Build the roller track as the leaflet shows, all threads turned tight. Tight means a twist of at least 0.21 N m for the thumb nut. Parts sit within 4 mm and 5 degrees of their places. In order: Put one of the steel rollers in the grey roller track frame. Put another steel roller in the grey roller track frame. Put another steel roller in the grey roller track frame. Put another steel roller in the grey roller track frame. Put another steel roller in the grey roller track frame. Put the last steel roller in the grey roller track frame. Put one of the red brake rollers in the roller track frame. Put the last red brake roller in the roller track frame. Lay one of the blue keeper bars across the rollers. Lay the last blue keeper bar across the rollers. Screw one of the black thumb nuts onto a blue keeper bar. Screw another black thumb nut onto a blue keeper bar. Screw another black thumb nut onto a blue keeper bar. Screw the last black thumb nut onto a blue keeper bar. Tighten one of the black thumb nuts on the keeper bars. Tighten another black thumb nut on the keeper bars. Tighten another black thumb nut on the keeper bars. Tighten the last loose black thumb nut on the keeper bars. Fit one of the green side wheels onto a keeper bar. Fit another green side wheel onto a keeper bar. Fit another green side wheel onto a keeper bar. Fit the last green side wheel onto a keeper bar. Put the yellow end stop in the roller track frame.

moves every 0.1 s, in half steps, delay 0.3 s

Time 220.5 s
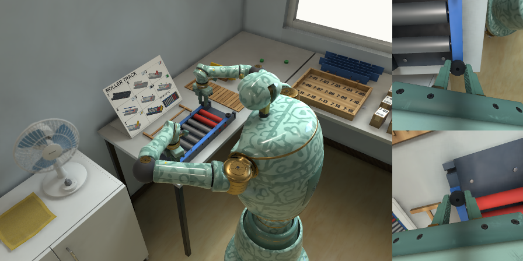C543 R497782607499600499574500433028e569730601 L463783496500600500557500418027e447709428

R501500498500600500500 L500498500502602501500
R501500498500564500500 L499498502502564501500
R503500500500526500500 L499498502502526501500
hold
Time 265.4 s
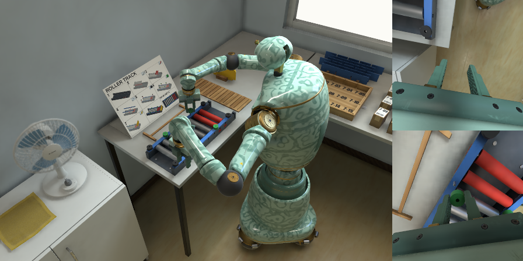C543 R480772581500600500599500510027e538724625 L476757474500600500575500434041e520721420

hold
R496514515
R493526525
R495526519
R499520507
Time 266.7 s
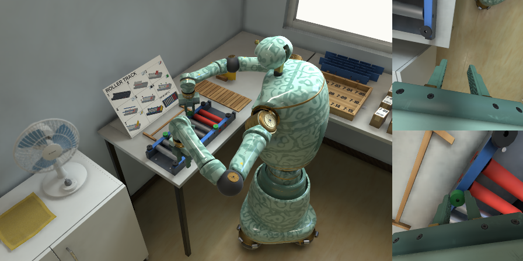C543 R479781585500600500599500510027e539729626 L476757475500600500575500434041e520721420

R500504500500500500517
hold
hold
hold
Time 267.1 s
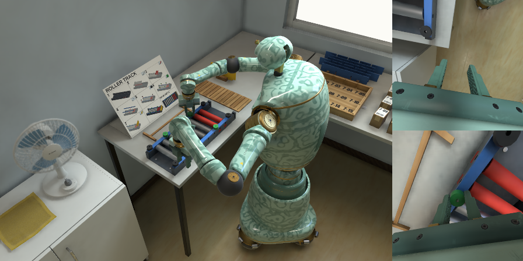C543 R479782585500600500599500510027e539730626 L476757475500600500575500434041e520721420

R503496500
R503472500
R502446507
R513438535500492500500
R529446570500484500500
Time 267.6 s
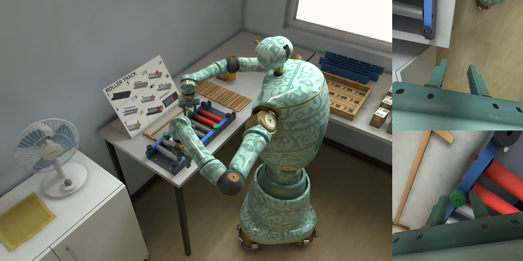C543 R479782585500600500599500510044e539730626 L476757475500600500575500434041e520721420

R540466599500480500500
R546486611500478500500
R548496615501476498500
R549496616501474498500e564496577
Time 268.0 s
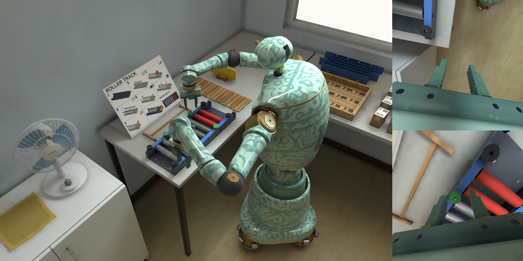C543 R482771593500600500599500516044e542723633 L476757474500600500575500434041e520721420

R548496618501474498500
R548496618501476498500
R548494615501476498500
R548496615500476500500
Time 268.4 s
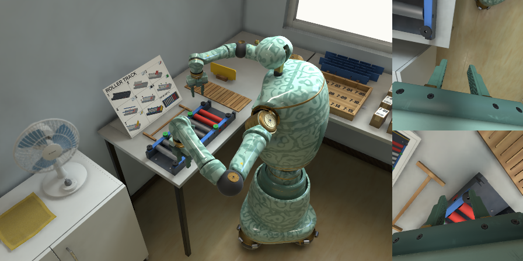C543 R491769616499600500594501533044e555721652 L476757474500600500575500434041e520721420

R548496615498476499500
R546496617501476498500
R548496615501476498500
R548496615501476498500
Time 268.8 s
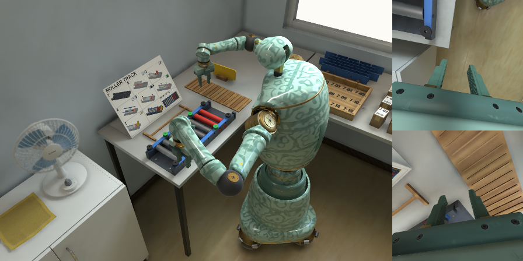C543 R501769641499600500587501549044e570719664 L476757474500600500575500434041e520721420

R548496615501476498500
R548496615500476500500
R546494611500476500500
R543496604503476500500
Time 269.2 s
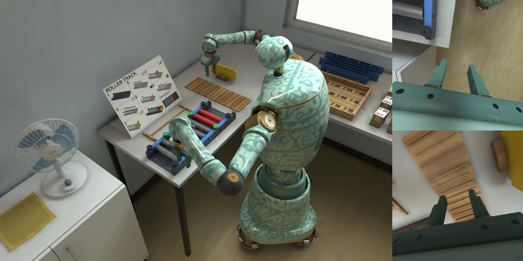C543 R511768666500600500577500564044e583716670 L476757475500600500575500434041e520721420

R535496585503482500500
R527496564501486498500
R514498534
hold
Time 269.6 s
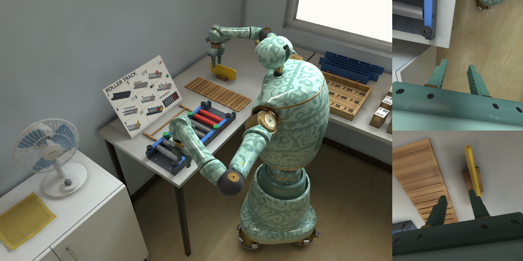C543 R520767687500600499566501575044e591715673 L476757475500600500575500434041e520721420

hold
hold
R498520496502500501484
R496542492
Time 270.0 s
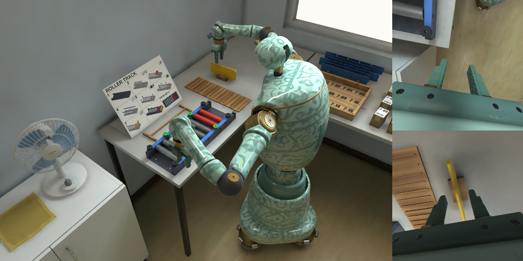C543 R524767698500600500560500580044e592714673 L476757475500600500575500434041e520721420

R498552493
R500550497
R501542498
R500530500
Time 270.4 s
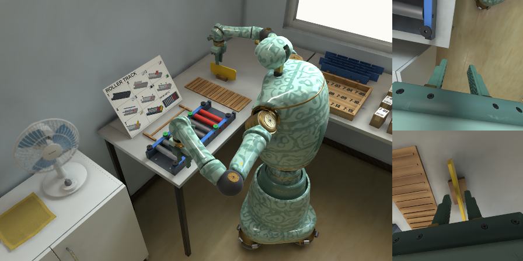C543 R524771697500600501560500580028e592716673 L476757475500600500575500434041e520721420

R500516500
hold
hold
hold
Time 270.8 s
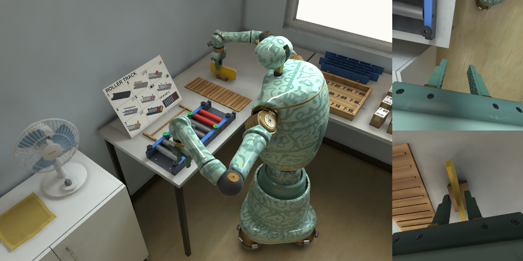C543 R524780697500600500560500580028e592720673 L476757475500600500575500434041e520721420

hold
R501500498500500500472
hold
hold
hold
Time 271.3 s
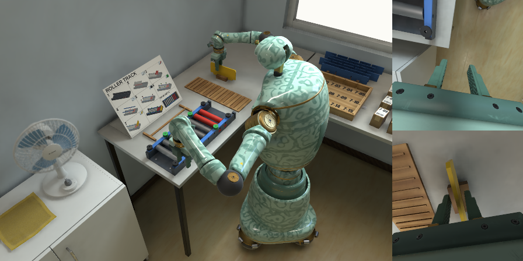C543 R524781697500600501560500580028e592721673 L476757475500600500575500434041e520721420

R500494500
R500472500
R499448494
R498438466
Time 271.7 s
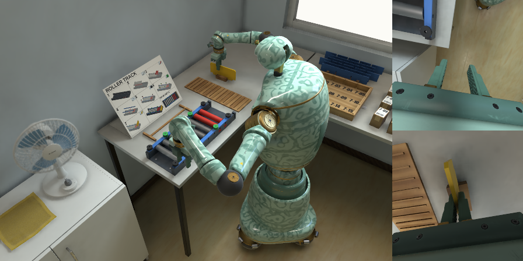C543 R524781697500600501560500580006e592721673 L476757475500600500575500434041e520721420

R496442434
R492462405
R488484387497502500500
R489494380
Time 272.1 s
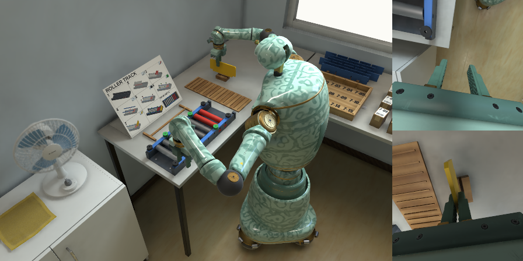C543 R523773694499600501560500580006e593717673 L476757475500600500575500434041e520721420

R490496379
R491496377498502499500
R489496377
R487496379499502502500
